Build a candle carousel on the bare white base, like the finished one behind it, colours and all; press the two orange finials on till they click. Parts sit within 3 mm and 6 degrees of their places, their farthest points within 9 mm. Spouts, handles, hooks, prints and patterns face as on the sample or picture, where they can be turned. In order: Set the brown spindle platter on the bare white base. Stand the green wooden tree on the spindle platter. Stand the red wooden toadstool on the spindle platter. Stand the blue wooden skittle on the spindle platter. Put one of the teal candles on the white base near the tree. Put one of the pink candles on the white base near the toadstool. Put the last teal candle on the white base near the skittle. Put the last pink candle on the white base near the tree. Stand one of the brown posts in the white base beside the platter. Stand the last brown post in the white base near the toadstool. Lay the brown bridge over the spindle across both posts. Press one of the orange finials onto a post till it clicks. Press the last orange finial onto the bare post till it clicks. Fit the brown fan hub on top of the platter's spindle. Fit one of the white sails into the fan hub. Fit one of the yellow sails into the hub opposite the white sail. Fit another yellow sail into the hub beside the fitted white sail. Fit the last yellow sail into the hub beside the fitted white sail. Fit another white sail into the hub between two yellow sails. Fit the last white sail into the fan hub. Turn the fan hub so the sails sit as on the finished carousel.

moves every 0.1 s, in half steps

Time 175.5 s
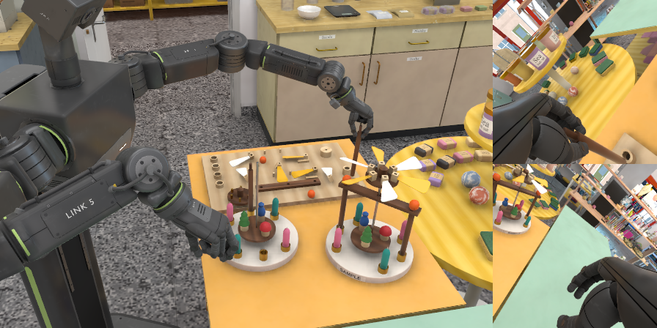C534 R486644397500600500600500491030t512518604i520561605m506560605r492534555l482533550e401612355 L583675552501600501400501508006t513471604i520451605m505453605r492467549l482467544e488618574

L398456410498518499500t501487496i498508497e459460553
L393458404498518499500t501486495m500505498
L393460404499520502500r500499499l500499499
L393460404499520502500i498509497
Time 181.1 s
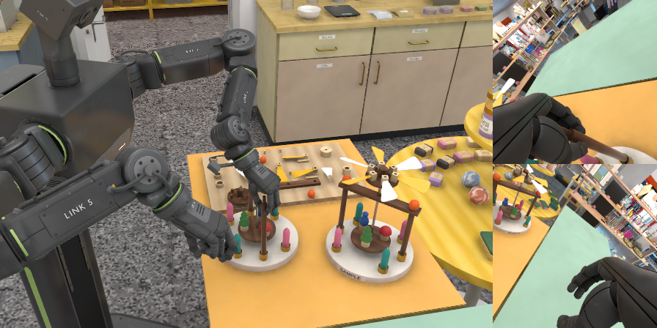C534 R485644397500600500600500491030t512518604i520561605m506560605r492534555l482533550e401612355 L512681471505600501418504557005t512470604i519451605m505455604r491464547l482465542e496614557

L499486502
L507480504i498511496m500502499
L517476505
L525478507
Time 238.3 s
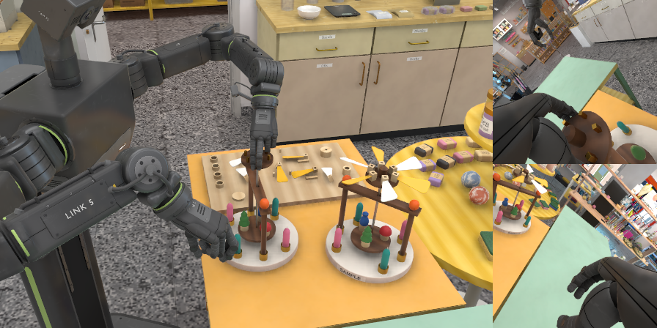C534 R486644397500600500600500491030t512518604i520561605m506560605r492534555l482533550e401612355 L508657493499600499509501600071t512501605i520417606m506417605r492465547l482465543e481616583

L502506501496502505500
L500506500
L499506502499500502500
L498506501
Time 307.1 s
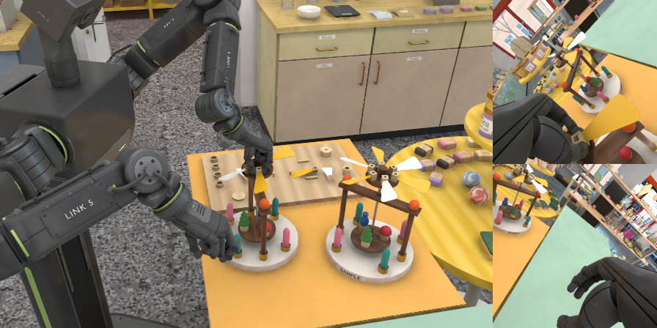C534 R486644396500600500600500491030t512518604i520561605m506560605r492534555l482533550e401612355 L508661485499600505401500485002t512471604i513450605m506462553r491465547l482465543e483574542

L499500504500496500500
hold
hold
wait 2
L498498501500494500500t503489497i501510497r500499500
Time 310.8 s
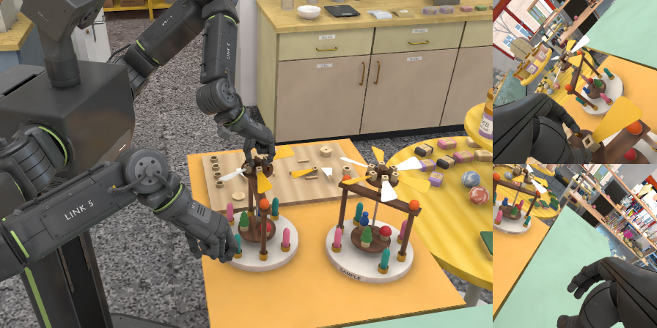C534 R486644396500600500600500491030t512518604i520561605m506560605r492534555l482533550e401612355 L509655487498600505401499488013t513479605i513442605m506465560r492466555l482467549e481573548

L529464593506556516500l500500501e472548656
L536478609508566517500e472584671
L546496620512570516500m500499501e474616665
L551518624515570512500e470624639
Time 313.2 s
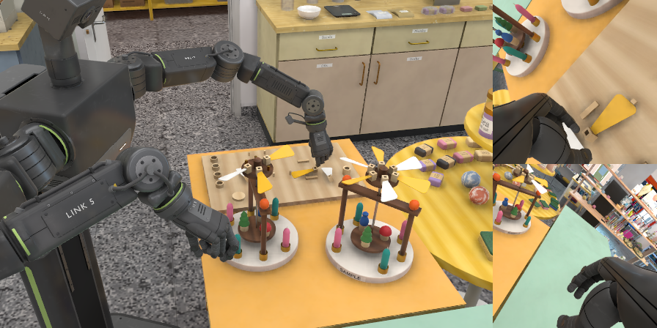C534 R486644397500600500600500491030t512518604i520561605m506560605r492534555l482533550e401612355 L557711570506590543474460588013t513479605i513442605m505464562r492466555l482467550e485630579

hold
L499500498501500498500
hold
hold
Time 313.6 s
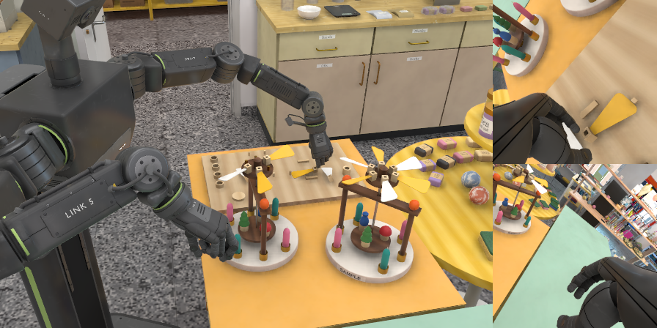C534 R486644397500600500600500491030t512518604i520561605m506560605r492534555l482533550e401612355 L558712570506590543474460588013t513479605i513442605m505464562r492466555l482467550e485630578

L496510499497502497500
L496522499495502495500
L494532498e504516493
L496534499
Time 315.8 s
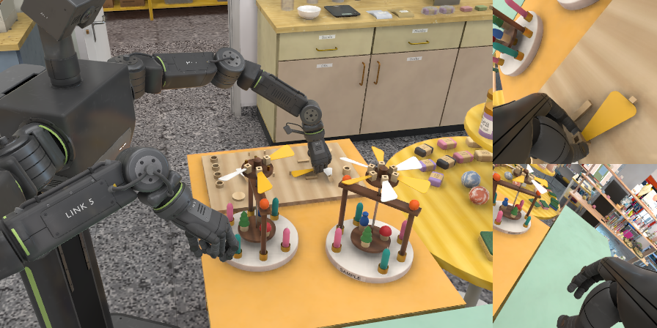C534 R486644397500600500600500491030t512518604i520561605m506560605r492534555l482533550e401612355 L557719570509591541474462589002t513472604i513450605m505463559r492466553l483467548e485634577

Lr500500498
Lm500500497r500500498l500500498
hold
L496498499i502514495m500500497r500500498l500500498
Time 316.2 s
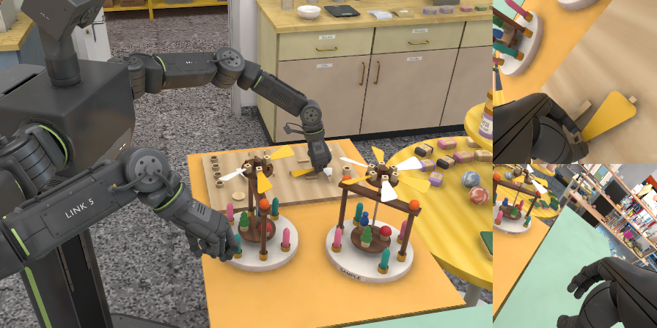C534 R486644397500600500600500491030t512518604i520561605m506560605r492534555l482533550e401612355 L557719570509591541474462589002t512471604i513450605m505463556r492467551l482467546e485634577

hold
hold
Lm500499498r500499498l500499499
hold
hold
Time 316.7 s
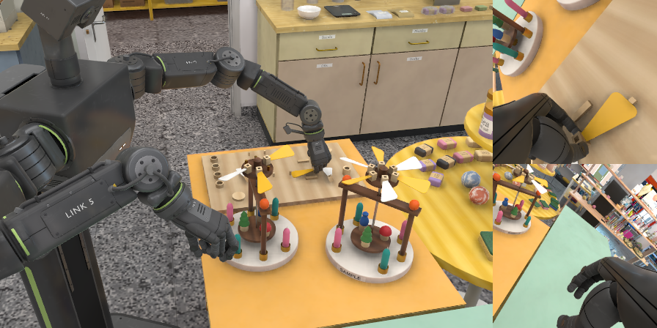C534 R486644397500600500600500491030t512518604i520561605m506560605r492534555l482533550e401612355 L557719569509591541474462589002t512471604i513450605m505462553r492466548l482466544e485633577

L496480499
L495462496
L483444493498502501500
L464438486496506501500t502485495r499499499l500499499
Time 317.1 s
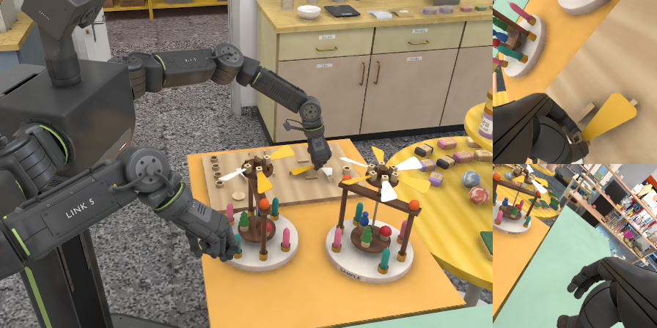C534 R486644397500600500600500491030t512518604i520561605m506560605r492534555l482533550e401612355 L557714569509591541474462589003t513471604i513450605m505462553r492466548l482466544e484631579

L437432474491512502500
L413430464487518501500
L399426452485522502500
L396426442483524502500
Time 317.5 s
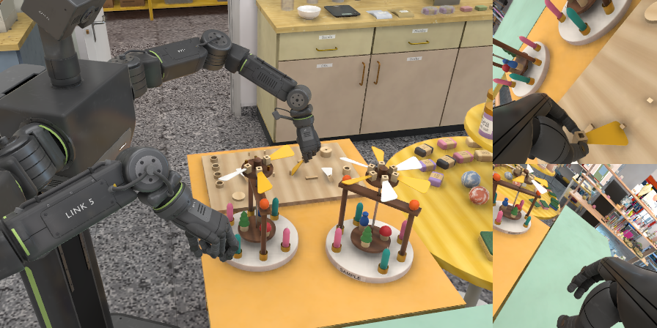C534 R486644397500600500600500491030t512518604i520561605m506560605r492534555l482533550e401612355 L546703564512593535482467593002t513471604i513450605m505462553r491465547l482465543e474624591

Re504500501 L400424433484524504500e437478549
L407422425484524506500e446482537
L413420418486524506500e460486526
L418420413485524508500
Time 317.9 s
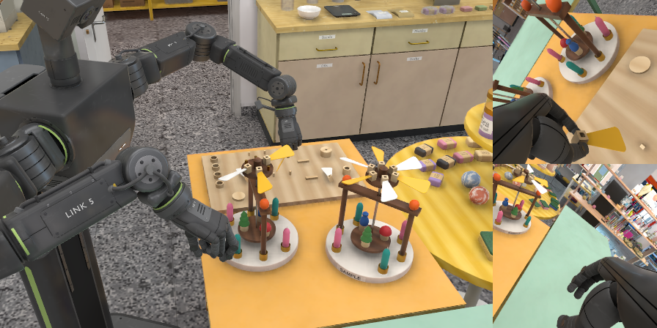C534 R486644397500600500600500491030t512518604i520561605m506560605r492534555l482533550e401612355 L531691552515595526495475597002t513471604i513450605m505462553r491465547l482465543e464621598

L421420410485524508500
L423420409483524508500
L424420407484524506500
L426420407484524506500
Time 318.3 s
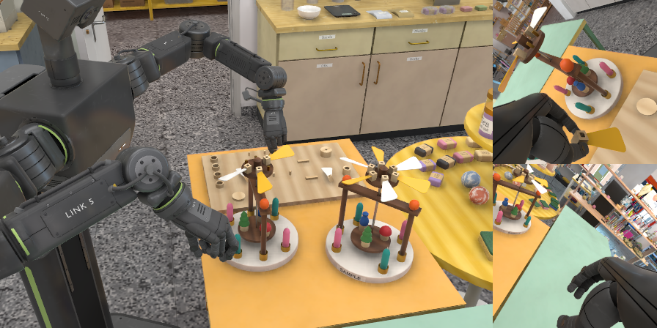C534 R486644397500600500600500491030t512518604i520561605m506560605r492534555l482533550e401612355 L519679537514598516508483598002t513471604i513450605m505462553r491465547l482465543e461620600

L428420406486524506500
L431420404485522508500
L438420400485522508500e534466476
L446422396485524508500e544462468
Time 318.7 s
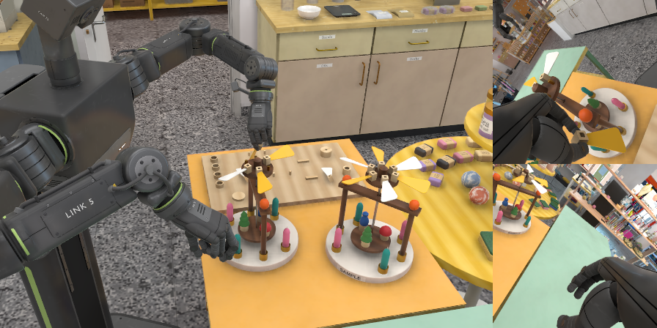C534 R486644397500600500600500491030t512518604i520561605m506560605r492534555l482533550e401612355 L508666522512599507521490597002t513471604i513450605m505462553r491465547l482465543e464617598

L455422390485526508500e559454452
L464426389485526510500
L475438394487524511500
L480458405487520509500
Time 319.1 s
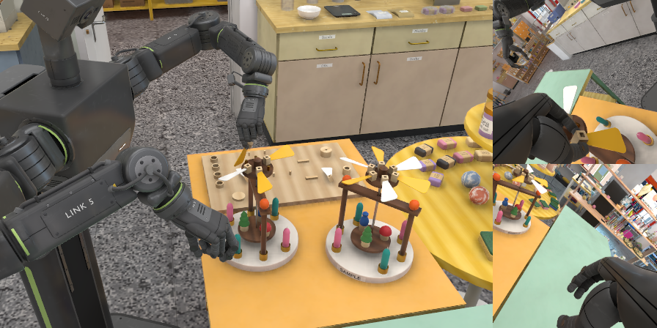C534 R486644397500600500600500491030t512518604i520561605m506560605r492534555l482533550e401612355 L502654504508600498534499594002t513471604i513450605m505462553r491465547l482465543e473610591

L486488432492514506500
L490514460
L495520482
hold
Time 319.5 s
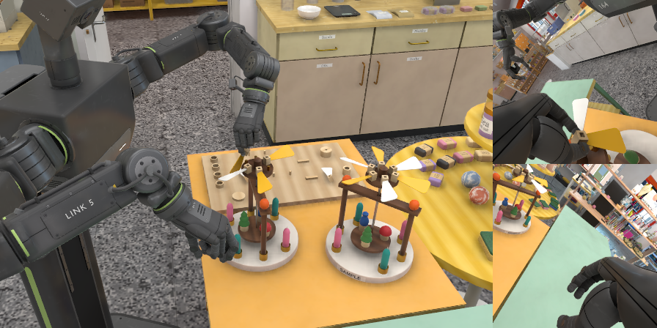C534 R486644396500600500600500491030t512518604i520561605m506560605r492534555l482533550e401612355 L500654495505600495540503592002t513471604i513450605m505462553r491465547l482465543e479609585

L498504499498500499500
hold
hold
L507492498
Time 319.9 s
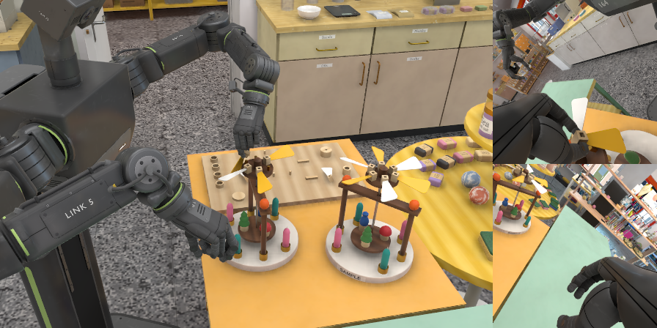C534 R486644397500600500600500491030t512518604i520561605m506560605r492534555l482533550e401612355 L500655495505600494540503592002t513471604i513450605m505462553r491465547l482465543e479609585

L516486494
L525484490
L532488488
L535492487
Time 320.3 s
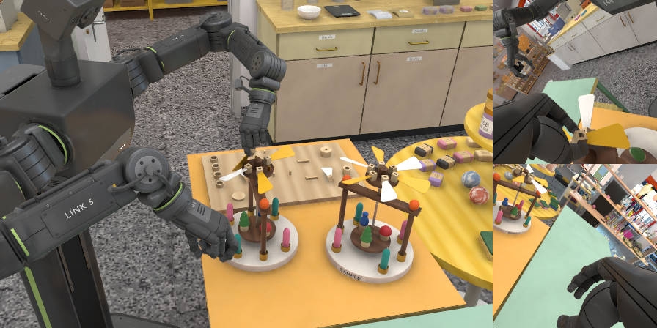C534 R486644397500600500600500491030t512518604i520561605m506560605r492534555l482533550e401612355 L505653493505600494540503592002t513471604i513450605m505462553r491465547l482465543e481608583

L537496487e519492474
L534500489
L534502489
L530506490
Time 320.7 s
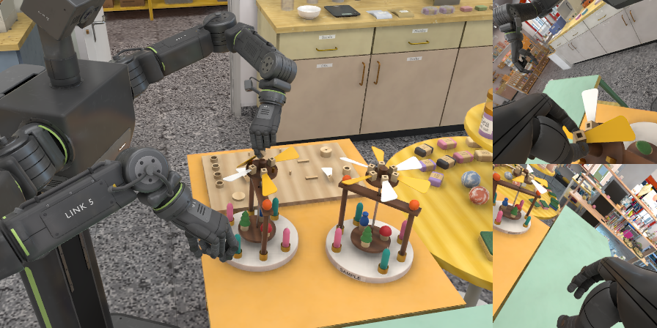C534 R486644397500600500600500491030t512518604i520561605m506560605r492534555l482533550e401612355 L511653491505600494540503592002t513471604i513450605m505462553r491465547l482465543e484607579

L527508491
L523512492
L521512491
L516512494
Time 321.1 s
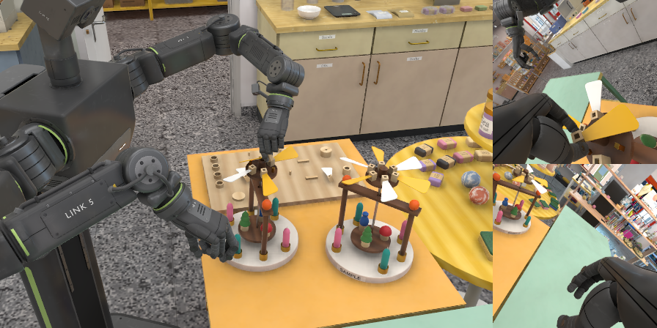C534 R486644397500600500600500491030t512518604i520561605m506560605r492534555l482533550e401612355 L515655489505600494540503591002t513471604i513450605m505462553r491465547l482465543e486608576

L512510495t503486495r500499500
hold
hold
L500502500
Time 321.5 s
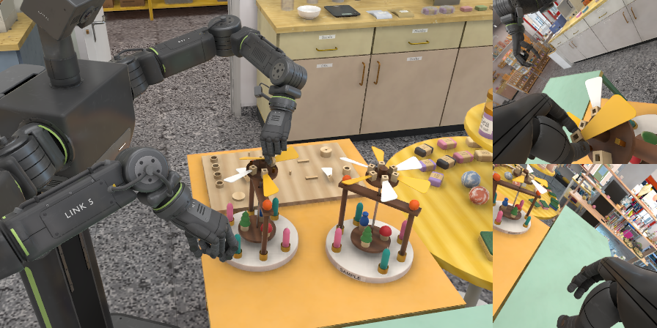C534 R486644397500600500600500491030t512518604i520561605m506560605r492534555l482533550e401612355 L516656489505600494540503592002t515471604i513450605m505462553r491464547l482465543e487609575

hold
Lt500486495
hold
L495500503t500484494i503516494
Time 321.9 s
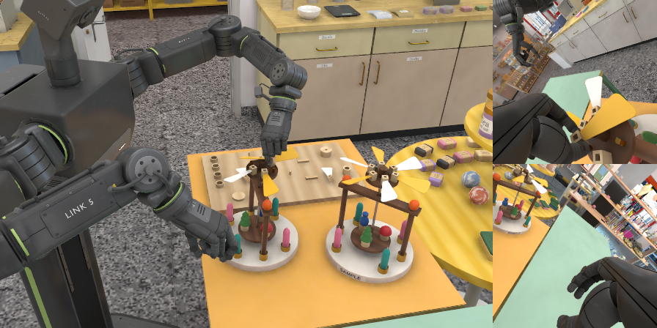C534 R486644397500600500600500491030t512518604i520561605m506560605r492534555l482533550e401612355 L516656489505600494540503592002t514471604i513450605m505462553r491464547l482465543e487609575

L490498506t500483494i503517493
L488498507t501483494
L485496508
L483494510
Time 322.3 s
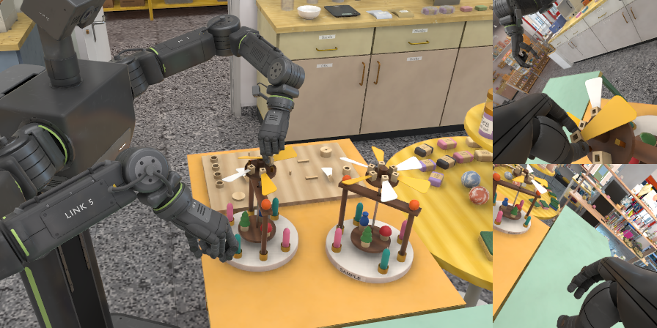C534 R486644397500600500600500491030t512518604i520561605m506560605r492534555l482533550e401612355 L514656490505600494540503592002t513471604i513450605m505462553r491464547l482465543e486609576

L483488510
L480482511
L480478511499500502500
L474480512501502504500e489488511
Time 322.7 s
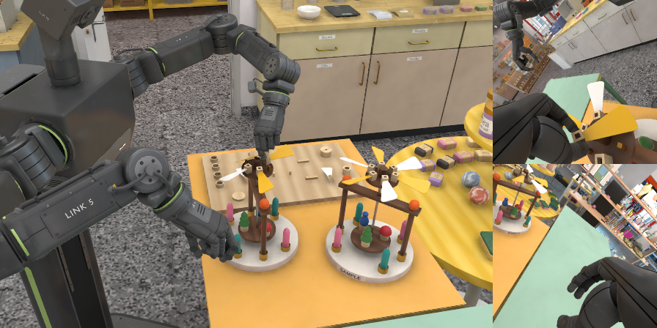C534 R486644397500600500600500491030t512518604i520561605m506560605r492534555l482533550e401612355 L512653491505600494540503592002t513471604i513450605m505462553r491464547l482465543e484608578

L467486514502502509500
L461492514503504511500
L459498514503504513500
L461504514
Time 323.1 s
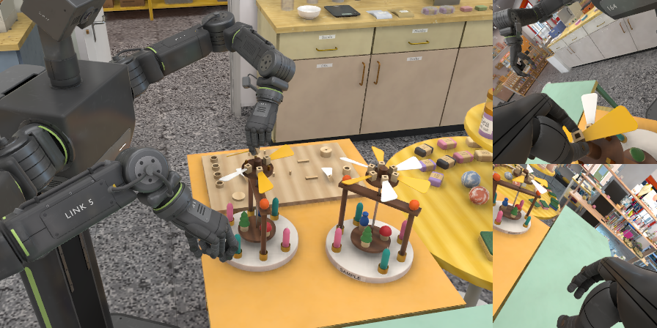C534 R486644397500600500600500491030t512518604i520561605m506560605r492534555l482533550e401612355 L506652494499600495541505591002t513471604i513450605m505462553r491464547l482465543e483607580

L468512512502502509500
L475516510
L479520509
L484518506
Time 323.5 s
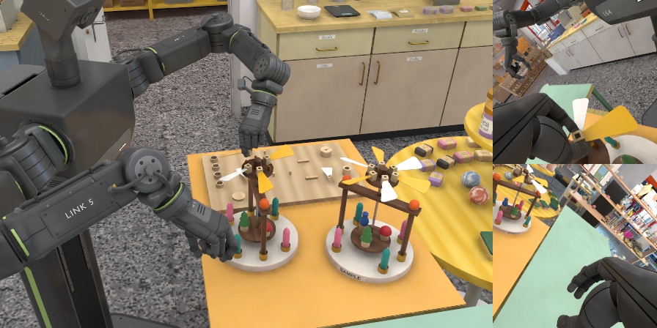C534 R486644397500600500600500491030t512518604i520561605m506560605r492534555l482533550e401612355 L502655495496600496542505591002t513471604i513450605m505462553r491464547l482465543e481609582

L488512505
hold
hold
hold
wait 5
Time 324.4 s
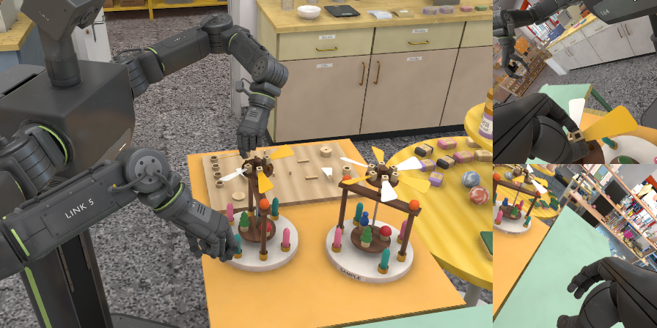C534 R486644397500600500600500491030t512518604i520561605m506560605r492534555l482533550e401612355 L501656495496600496542505591002t513471604i513450605m505462553r491464547l482465543e481610583

L500500500504500509500
L502500501509498521500
L504500499515496535500
L505502497518496547500e533494455
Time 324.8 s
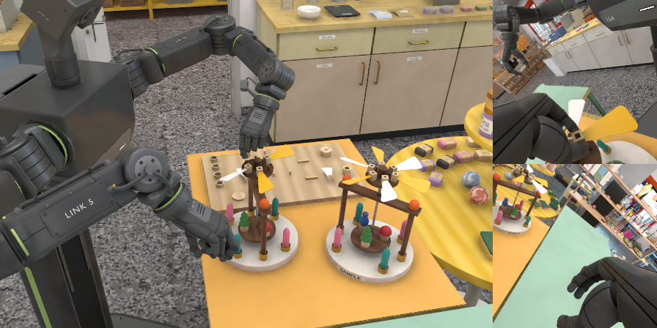C534 R486644397500600500600500491030t512518604i520561605m506560605r492534555l482533550e401612355 L501656495483599501540506591002t513471604i513450605m505462553r491464547l482465543e483610580

L505502497519496545500
L502500499515498537500
L500500500510498524500
hold
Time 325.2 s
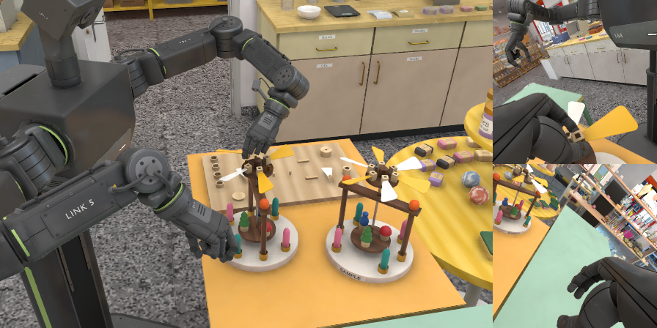C534 R486644396500600500600500491030t512518604i520561605m506560605r492534555l482533550e401612355 L501656495464593509538506592002t513471604i513450605m505462553r491464547l482465543e487609574

L498500501
hold
hold
L499502502
L499504502
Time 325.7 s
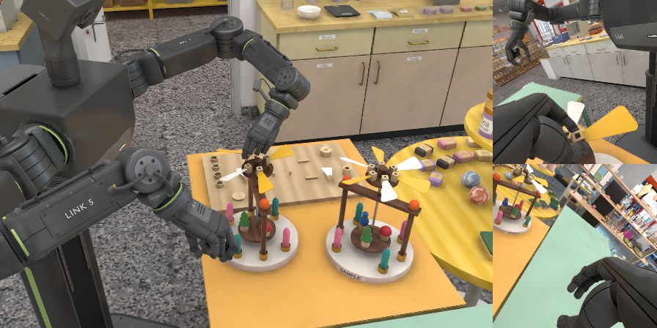C534 R486644397500600500600500491030t512518604i520561605m506560605r492534555l482533550e401612355 L501657495463593509537506593002t513471604i513450605m505462553r491464547l482465543e488610573

L499506502502498501500
L498506501t500483494
L498506501
L498506499
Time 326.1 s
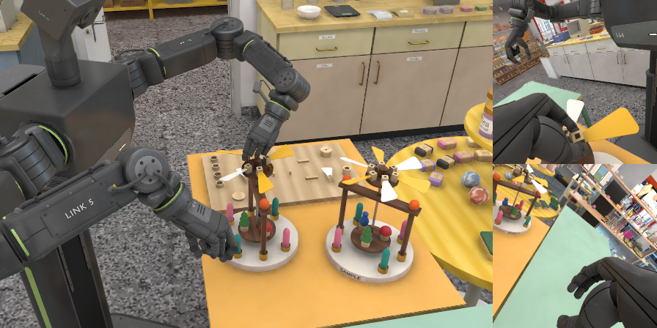C534 R486644397500600500600500491030t512518604i520561605m506560605r492534555l482533550e401612355 L501658495463592510537505593002t512471604i513450605m505462553r491464547l482465543e488610573

L498504499
L498504499
L498504499
L498506501
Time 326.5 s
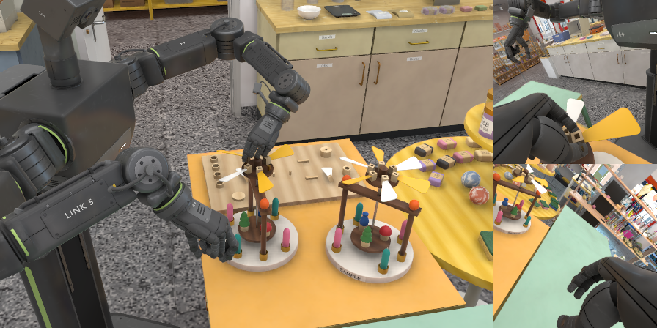C534 R486644397500600500600500491030t512518604i520561605m506560605r492534555l482533550e401612355 L501658495463592510537505593002t512471604i513450605m505462553r491464547l482465543e488610573

L498508501
L498508501t503483494
hold
L498506501
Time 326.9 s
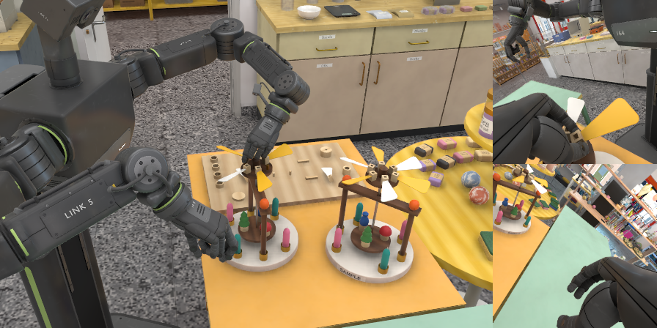C534 R486644397500600500600500491030t512518604i520561605m506560605r492534555l482533550e401612355 L501659495463592509537505593002t513471604i513450605m505462553r491464547l482465543e488611573

hold
hold
L495500503499500498500
L493496504
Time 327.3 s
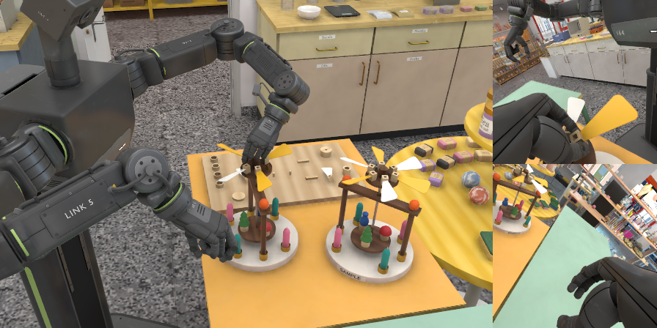C534 R486644397500600500600500491030t512518604i520561605m506560605r492534555l482533550e401612355 L501659495463593509537505593002t513471604i513450605m505462553r491464547l482465543e488611573

L493492504497500495500
L493492504497500495500
L493492502
hold
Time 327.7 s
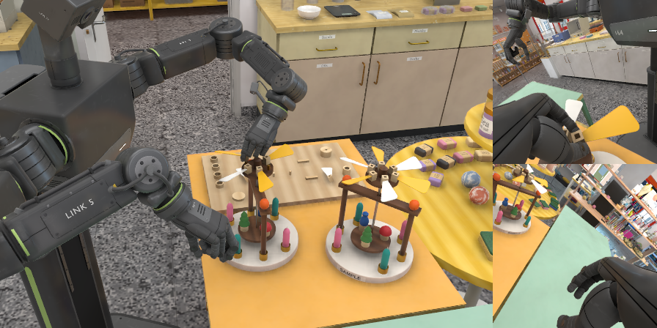C534 R486644397500600500600500491030t512518604i520561605m506560605r492534555l482533550e401612355 L500658495465593508537506593002t513471604i513450605m505462553r491464547l482465543e487610574

hold
hold
hold
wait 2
L499502502502494494500
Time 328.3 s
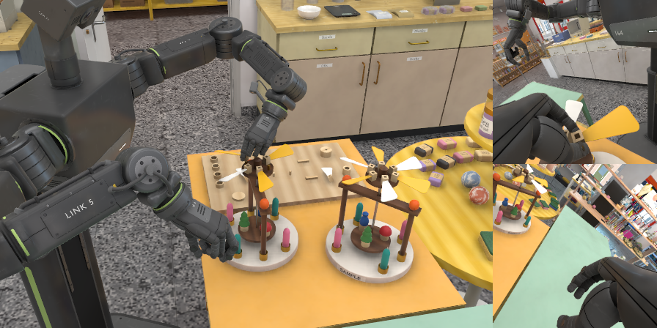C534 R486644397500600500600500491030t512518604i520561605m506560605r492534555l482533550e401612355 L500658495466594508537506593002t513471604i513450605m505462553r491464547l482465543e487610575

L499502502503490490500
L499504502
L498504501
L498504499
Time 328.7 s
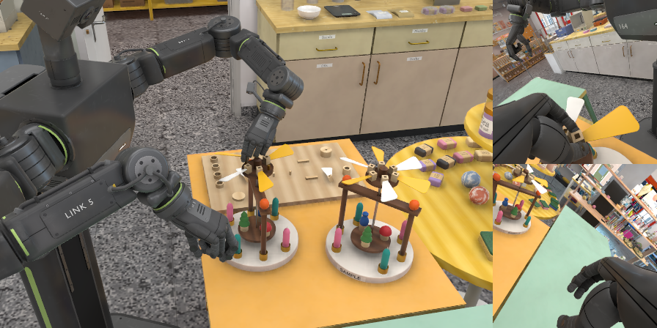C534 R486644397500600500600500491030t512518604i520561605m506560605r492534555l482533550e401612355 L501659495469595508533503594002t513471604i513450605m505462553r491464547l482465543e486610576

L498506499
L498506499
L498506501
L498506501
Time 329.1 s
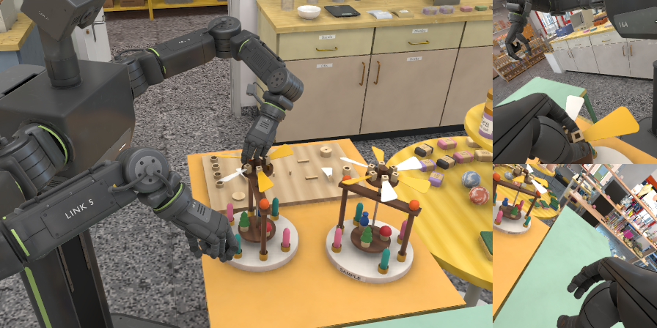C534 R486644397500600500600500491030t512518604i520561605m506560605r492534555l482533550e401612355 L501660495469595508533503594002t513471604i513450605m505462553r491464547l482465543e486610576

L498506501
hold
hold
hold
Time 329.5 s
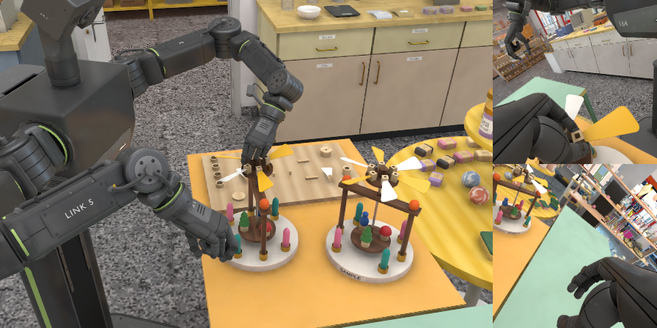C534 R486644397500600500600500491030t512518604i520561605m506560605r492534555l482533550e401612355 L501660495469595508533503594002t513471604i513450605m505462553r491464547l482465543e486611576

L498504501
L498506501501498504500t502484494i502515494
L499508502502498507500
L499510502502500509500
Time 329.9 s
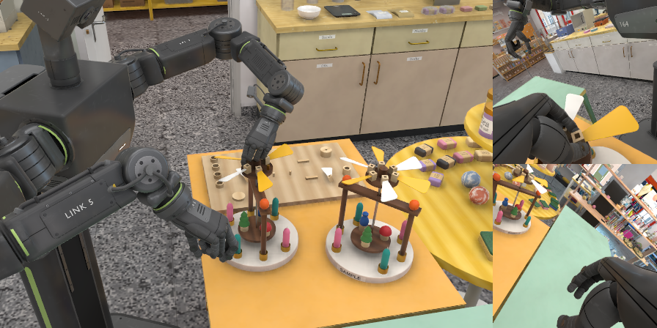C534 R486644397500600500600500491030t512518604i520561605m506560605r492534555l482533550e401612355 L501661495467594508532503595002t513471604i513450605m505462553r491464547l482465543e487611576

L500512500502500507500t502485495
L499514502
L498514501
L497516503t502485495i503514495
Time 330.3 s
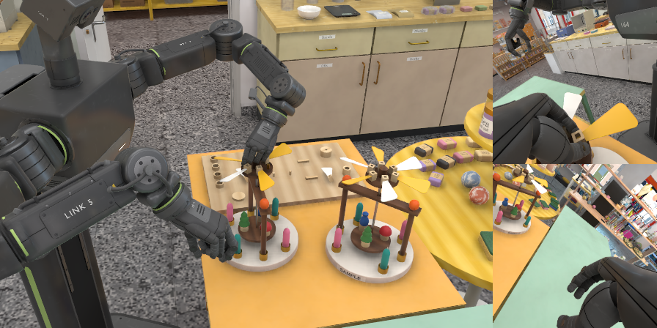C534 R485644397500600500600500491030t512518604i520561605m506560605r492534555l482533550e401612355 L501662495465593509532503595003t514472605i513451605m505462553r491464546l482465543e487612575

hold
L499512504
L499508504t499485495i501513495
L499502502
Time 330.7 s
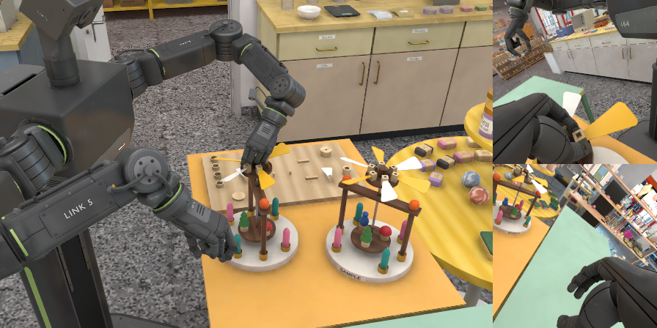C534 R486644397500600500600500491030t512518604i520561605m506560605r492534555l482533550e401612355 L501663495465593509532503595002t516472605i514451605m505462553r491464547l482465543e487612575

hold
hold
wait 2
L497502503t499493498i501507498
Lt501500500i500501500e501494498
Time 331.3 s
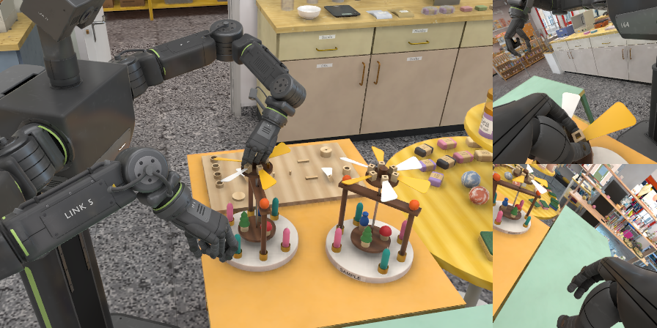C534 R486644397500600500600500491030t512518604i520561605m506560605r492534555l482533550e401612355 L501662495465593509532503595003t515472605i513450605m505462553r491464547l482465543e487612574

L497500503t500501500i500499500
Lt500501500i500498500
L498500501t500502500i500498500
Lt500503500i500497500
